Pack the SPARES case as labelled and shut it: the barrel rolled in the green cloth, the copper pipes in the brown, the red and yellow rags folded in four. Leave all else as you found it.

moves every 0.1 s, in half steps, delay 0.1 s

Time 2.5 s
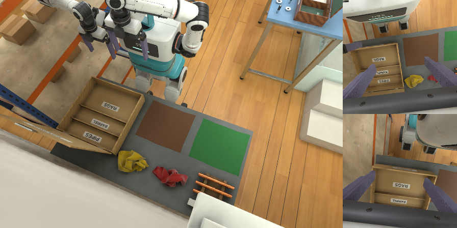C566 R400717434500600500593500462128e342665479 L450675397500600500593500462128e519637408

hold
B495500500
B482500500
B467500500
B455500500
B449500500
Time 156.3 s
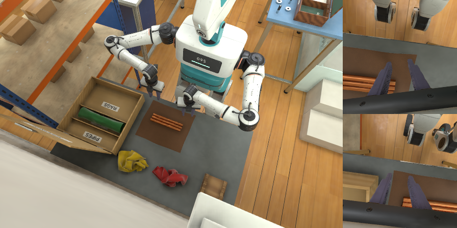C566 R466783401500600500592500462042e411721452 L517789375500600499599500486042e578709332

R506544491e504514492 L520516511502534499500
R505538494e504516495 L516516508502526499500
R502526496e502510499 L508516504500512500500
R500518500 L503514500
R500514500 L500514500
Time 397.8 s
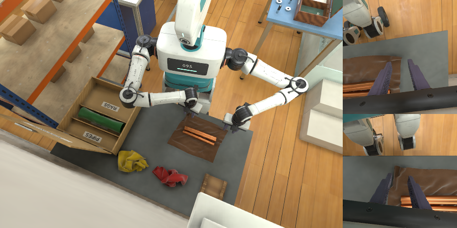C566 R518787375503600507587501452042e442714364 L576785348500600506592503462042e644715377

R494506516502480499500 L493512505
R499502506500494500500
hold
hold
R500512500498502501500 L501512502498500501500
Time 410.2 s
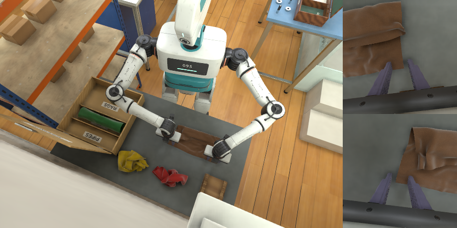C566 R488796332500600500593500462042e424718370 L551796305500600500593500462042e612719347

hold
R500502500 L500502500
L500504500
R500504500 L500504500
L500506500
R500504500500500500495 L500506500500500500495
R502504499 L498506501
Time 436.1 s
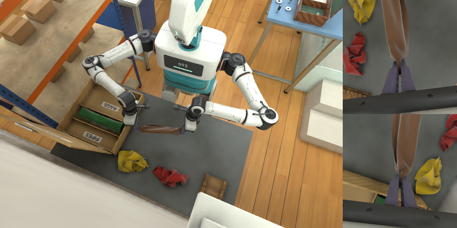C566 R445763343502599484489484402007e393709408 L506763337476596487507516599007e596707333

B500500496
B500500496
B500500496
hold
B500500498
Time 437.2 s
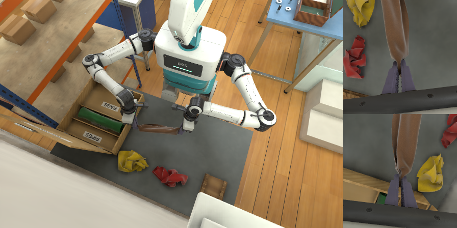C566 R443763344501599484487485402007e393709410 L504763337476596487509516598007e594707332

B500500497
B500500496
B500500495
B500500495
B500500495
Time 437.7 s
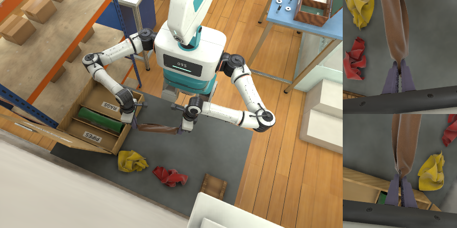C566 R442763345501599484486485402007e392709412 L503763337476596487511516598007e592707331

B500500494
B500500493
B500500493
B500500493
B500500493
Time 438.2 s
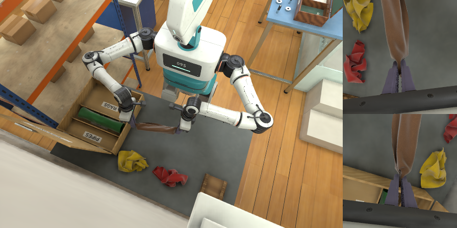C566 R439763347501599484484484403007e392709415 L501763337475596488513516598007e590707329

B500500492
B500500492
B500500491
B500500491
B500500491
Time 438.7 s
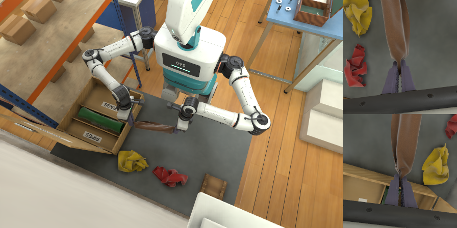C566 R437763350500599484481484403007e391709419 L497763338475596489516516598007e586707327

B500500492
B500500492
B500500491
B500500491
B500500492
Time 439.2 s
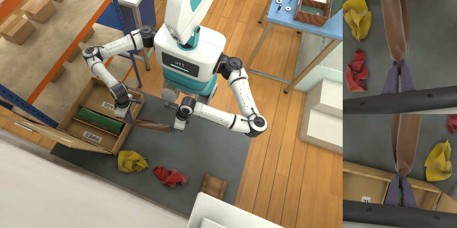C566 R434763353500599484478484404007e390709423 L494763339475596490519516597007e583707325

B500500492
B500500492
B500500492
B500500493
B500500493
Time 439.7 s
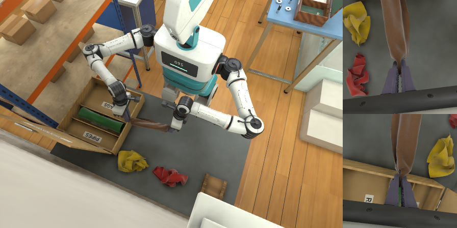C566 R431763355499599484475484405007e390709427 L491763340474596490522516596007e579707323

B500500494
B500500495
B500500495
B500500495
B500500496
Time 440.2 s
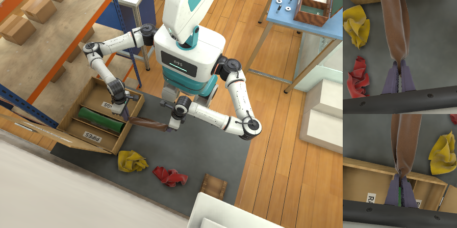C566 R429763357499599484472484405007e390709430 L489763340474596491524516596007e576707322

B500500497
B500500497
hold
hold
hold
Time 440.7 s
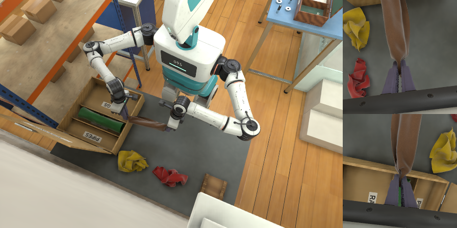C566 R428763359499599484471484405007e389709432 L487763341474596491525516595007e575707321

B500500499
B500500498
B500500497
B500500496
B500500495
B500500494
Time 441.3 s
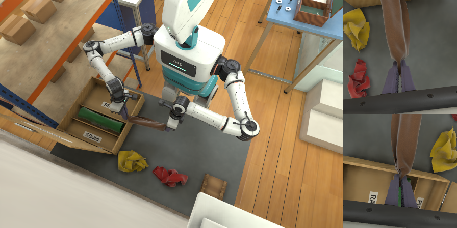C566 R427763359499599484470484406007e389709433 L487763341474596491526516595007e574707321

B500500494
B500500493
B500500492
B500500492
B500500492
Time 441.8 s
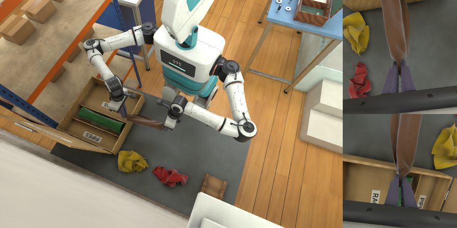C566 R425763362498599484468484407007e389709436 L484763342474596492529516595007e571707319

B500500491
B500500491
B500500492
B500500493
B500500493
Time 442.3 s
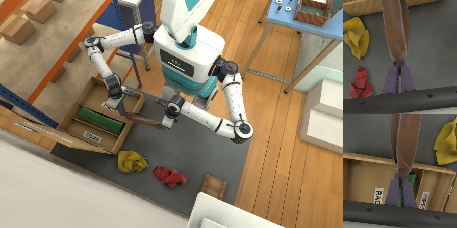C566 R423763365498599484465484408007e389709441 L481763343474596493532516594007e567707318

B500500494
B500500495
B500500496
B500500497
B500500498
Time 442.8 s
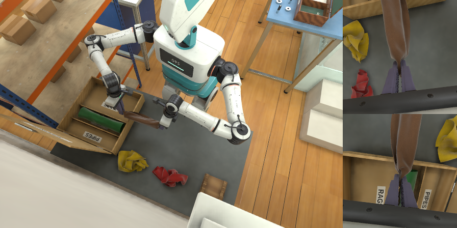C566 R421763367497599484463484408007e389709444 L479763344473596494534516593007e564707317

hold
hold
R477500499 L480500499
R457500498498500501500 L459500497500498503500
R446500499497502502500 L449500497
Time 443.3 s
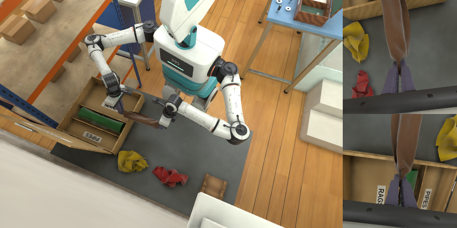C566 R419763367497599484463484408007e389709445 L477763344473596494534516593007e562707317

R446498499 L449498497498500501500
R446498497497500502500 L448498495498500504500
R446498497 L446498497
R446498499498500504500 L447498498498500504500
R446498499 L447498498
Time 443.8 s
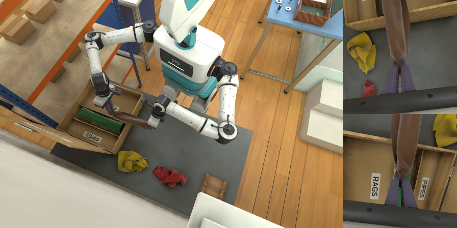C566 R405763367496598482463482409007e388710450 L462763343471596493533517593007e549708317

R447498498498502504500 L446498497498500504500
R446498497 L446498497
R447498498 L446498497498500504500
R446498499497500502500 L447498498
R446498499 L447498498498500504500
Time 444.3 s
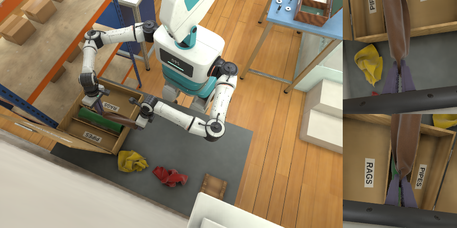C566 R390763366494598481463480409007e387710453 L447763343469595491532519593007e537708320

R447498498498502504500 L446498497
R446498497498502504500 L446498497498500504500
R446498497498500504500 L448498495498500504500
R450500496497500502500 L450498496496498505500
R455502492497500502500 L454500494
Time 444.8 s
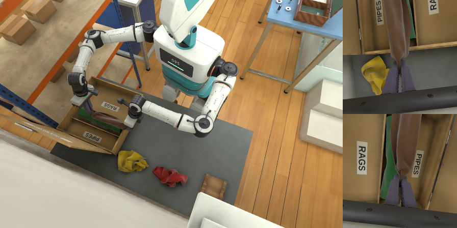C566 R375763366491597479463478410007e387710454 L433763342467594490532521592007e526708325

R454502491496500505500 L454502491498500504500
R454502491 L456502490496500505500
R455502492498500504500 L457502491
R454502491496500505500 L455502492498498504500
R454502491496502505500 L454502491496498505500
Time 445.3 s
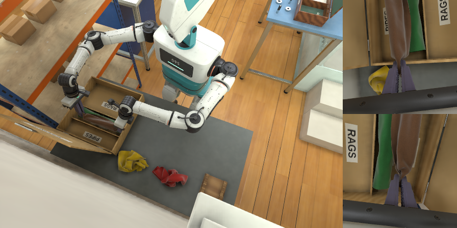C566 R363764364489597477464475410007e388710451 L420764340465593488531524592007e517708331

R457502491496502505500 L456500490
R456500490 L456500490496500505500
R456502490497500502500 L457502491
R466510490498500504500 L466512490498498504500
R476520490 L477518489
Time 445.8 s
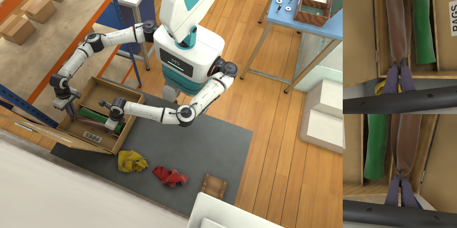C566 R350765361486596475464471411007e389710447 L408765338462591485529527592007e508708338

R481524487 L484522487
R482524486500500503500 L482522486500500503500
R482524488 L481524487
R483522490500500503500 L482522488
R490512493 L490512493
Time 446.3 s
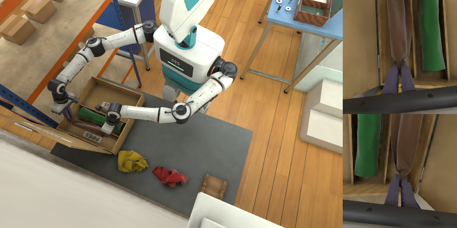C566 R344771358485596475465471411007e390713441 L402771334461591485528527592007e503712343

hold
hold
R500498500
R500498500500500500500
R499504498 L500504500501500502500
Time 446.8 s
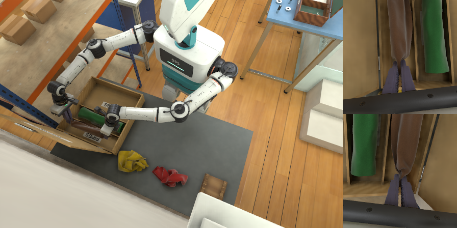C566 R343773357484595475465470411007e391713440 L400773333461591485528528592007e502713344

R497516495 L499518496
R495528493502500499500 L498530494
R497534492 L497532492
R497532492 L497532492
R497532492 L498532494
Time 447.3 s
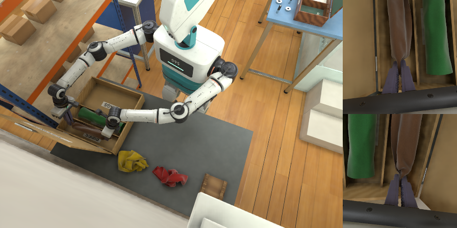C566 R342779356485596475465472411007e392715436 L400778332460590485528527592007e502716345

R497530495 L497528495
R498522497 L498522497
R499514498 L499516498
R500514500 L502514499500502500500
R499514498 L502514499
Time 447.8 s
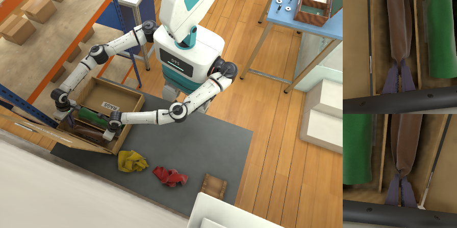C566 R342786355485596475465471411007e394718434 L399786331460590485527527592007e501719347

R499514498503500500500 L499514498502500499500
R499514498 L499514498
R500516497 L500514500
R500514500 L500512500499500498500
L500508500
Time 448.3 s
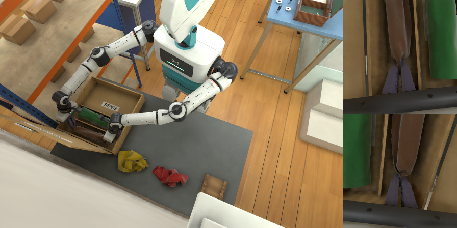C566 R342790354485596477465473411007e395720431 L399790331461591486528526592007e500721348

hold
hold
hold
R500500500502500499513 L500500500502500499513
R499498498502500499527 L500498500502500499526
R499496498 L500496500500502500500
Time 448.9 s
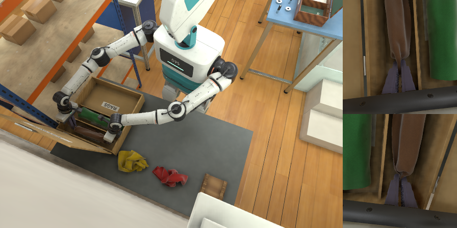C566 R342791354485596477465473410007e395720431 L399791330461591486528526592007e499721349

R500496500 L500494500
R500496500
R500498500498500501497
R499498498500500500490
R498498501500500500490 L500498500
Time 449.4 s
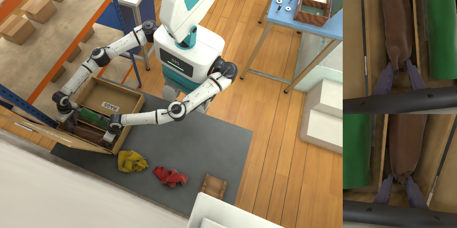C566 R342790354485596477465473410034e395720431 L399790330461591486529526592033e500721349

R501488502500500500490 L504490499
R499480508 L510480503
R499474508499500498509 L512476504
R497474510 L512476504
R499476508 L511476502
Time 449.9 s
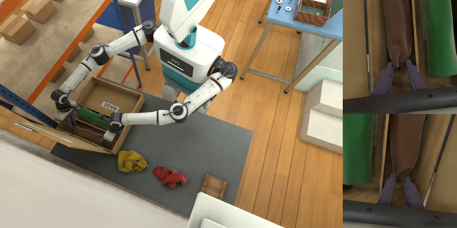C566 R341786355485596477465473411025e394718433 L401786331461591486529526592033e502719346

R500472507 L512472504
R505458511 L516462506
R512444514 L521448509
R515440514 L524442510
R515438511 L524442510
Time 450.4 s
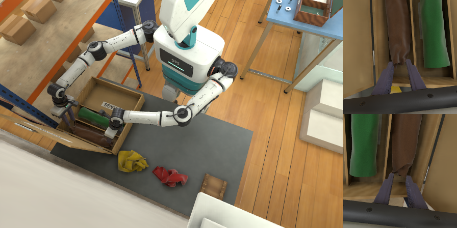C566 R342776358485596477465473411033e391714438 L405776332461591486529526592033e507715340

R515440511 L524442510
R514444512 L521446509
R509464509 L513468505
L504490502
hold
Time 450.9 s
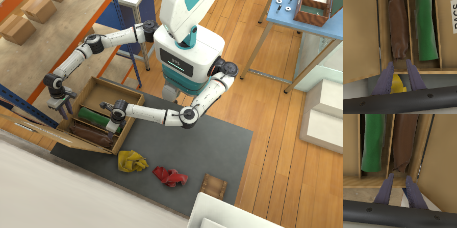C566 R346761361485596476465473411033e390708443 L411762335461591486529526592033e511707335

hold
R524492510503486500500 L522494497497510495500
R547484521506474501500 L546488492493522490500
R555480525508472501500 L555484491493526490500
R555480525507470500500 L553486492493526490500
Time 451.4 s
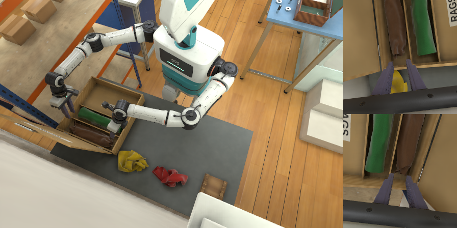C566 R351759363487596477474474407033e389708447 L416761334463592487537527589033e514706332

R553482526509470499500 L553488492492526489500
R553484523509472499506 L551486493492528489500
R556490507507474500500 L553486492492526489500
R556498492506476501513 L553486492492526489500
R557502487504478502500 L553486492494526487500
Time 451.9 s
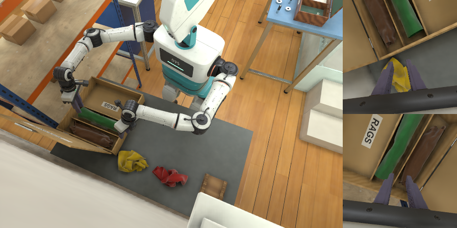C566 R366755369492598481499481402033e387706452 L430757331469594488561530574033e525703326

R556502485503478500511 L552486490495526489507
R556502485504478499500e504492488 L546492489493530490500
R557504484506478501506 L541500485493532490513
R557504484504478502500 L540504484495534489500
R557504487504478502506 L538504485495534489519
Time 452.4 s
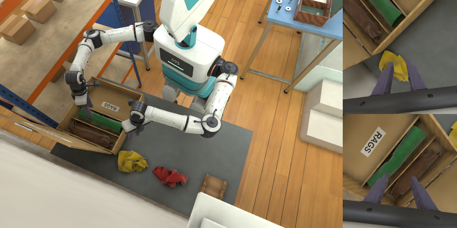C566 R381755364494598483521485403057e388705449 L443755328474596489581528552034e534701322

R557502487503478500500 L538502485496534491500
R556502485503478500506 L540502484496534491507
R557502484504478502500 L538504485495534489500
R556502485504478502506 L538504485493534490506
R556502485504478502500 L540502484493532490500
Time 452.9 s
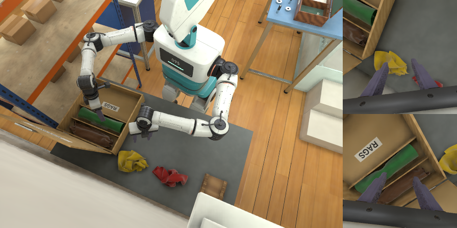C566 R397756360495599486541489409069e390705443 L454755324480598492595521521060e541701320

R557502487506478501506 L540502484495532489507
R556502485506478501500 L540502484496534491500
R556502485503478500506 L540504484496534491507
R556502485503478500500 L539504482493534490500
R556504485504478502507 L537502483493534490506
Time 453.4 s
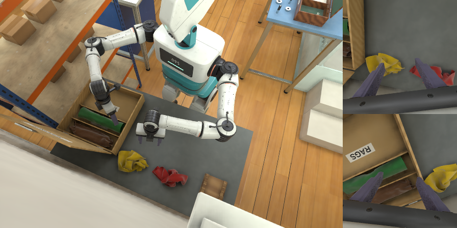C566 R412757356496599489559493420087e393705434 L465756319486599492598513489080e549701318

R556504485504478502500 L539502482495534489500
R556502485504478502506 L540502484495534489507
R556500485503478500500 L538502485494534492500
R552502487503480500500 L539502482494534492507
R531502492501488502500 L539502482495534489500
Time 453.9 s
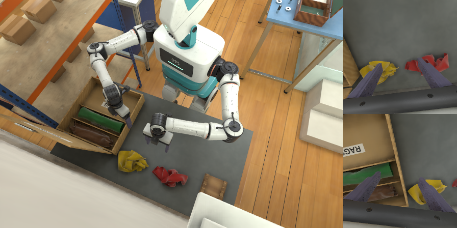C566 R428757352496600492575497434100e398704424 L476757315491599489590503456093e556701317

R510500497 L536502485495530489500
L522500489497518495500
L508500497499506498500
hold
hold
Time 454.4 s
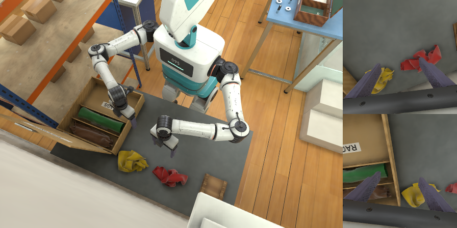C566 R432758351496600492578498438100e400704421 L483757311495599487578496438100e561701317

B500500501
B500500510
B500500526
R502500499 L502500499 B500500543
R503500498 L503500498 B500500556
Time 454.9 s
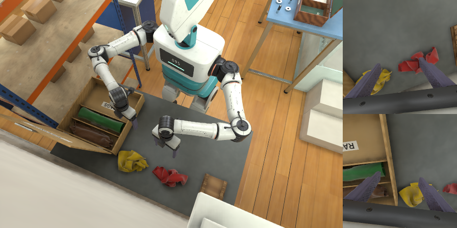C566 R435758348497600492580498441100e401704417 L487757310496599487581496441100e565701318

R503500498500498500500 B500500561
L503500500 B500500558
R500500500500500500500 B500500549
R498500501 L498500501 B500500534
B500500516
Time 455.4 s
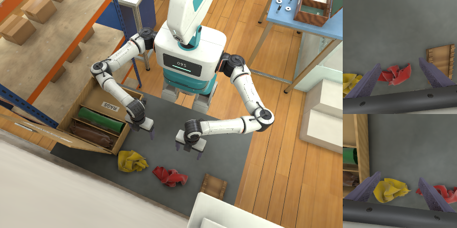C566 R457758331498600491591498460100e408704392 L516757306498599486591496460100e590701331

R496500501 L496500501
R496500501
hold
hold
R500500500 L497520482497500502486
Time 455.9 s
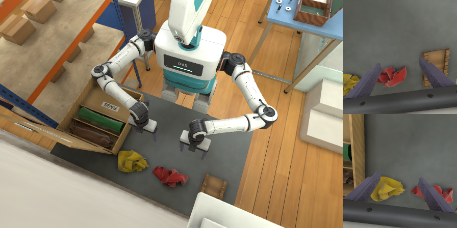C566 R459758330499600491592498462100e409704390 L519757306499599486592496462100e592701332

L492540464495500503473
L490550458495500503500
L490548458493500505460
L490546458493500505476
L490546458495500506484
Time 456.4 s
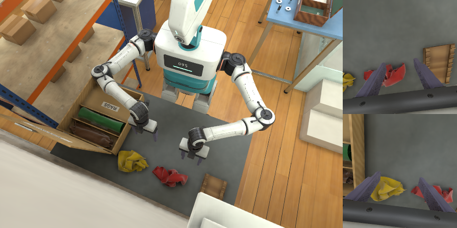C566 R459758330499600491592498462100e409704390 L517767298496598483593497462062e591705332

L490548458495502506500
L492548457493502505486
L492546457492500506500
L492542461493500505500
L494526477
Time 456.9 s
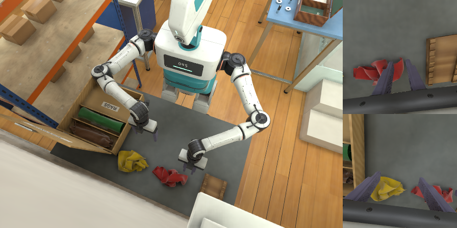C566 R459758330499600491592498462100e409704390 L515780286491597478592500462032e589712331

hold
L500500500498500501500
hold
L500500500498500501497
L501504502488500504497
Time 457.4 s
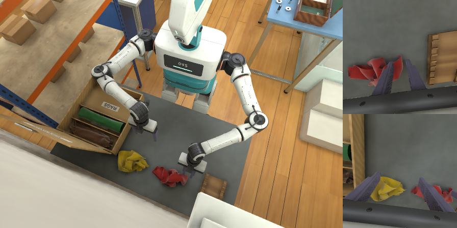C566 R459758330499600491592498462100e409704390 L514783283490597476592500462032e588714331

L504510502479498508500
L504512502475498510500
L504510502474500511500
L504510502474500511500
L502512503475500510500
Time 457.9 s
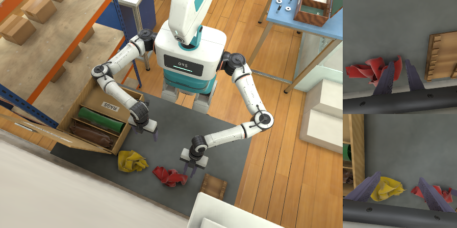C566 R459758330499600491592498462100e409704390 L515785283484590459593500462029e597716334

L498514497
L496520491497500502500
L494522485
L495524486
L495522486
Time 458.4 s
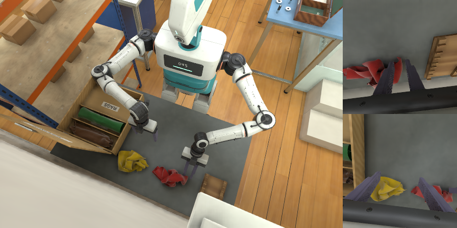C566 R459758330499600491592498462100e409704390 L514790282479584449593500462029e599720335

L496520488500500500489
L497512492
L500504497500500500471
hold
L503500500
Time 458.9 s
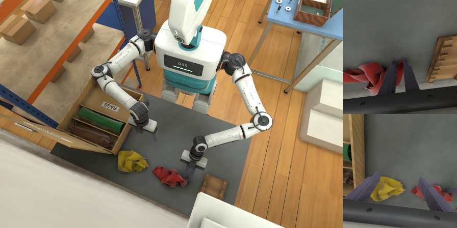C566 R459758330499600491592498462100e409704390 L513794279479584449593500462006e597722335

L502500499
hold
hold
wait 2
R504500502501510492510 L500484503501502502500
R509500506506520484500 L500466507505502504500
